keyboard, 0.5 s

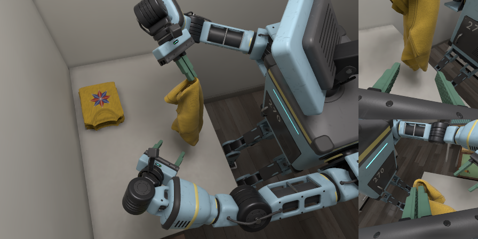R 84 568 431, 59 59 -55, -69 1 -72, 2. L 33 728 254, 40 50 77, 89 0 -46, 70. Base. Camera 1053, 7 89 45, 100 -8 0

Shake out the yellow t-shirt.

R> d1 x2 L> d2 f1 w1
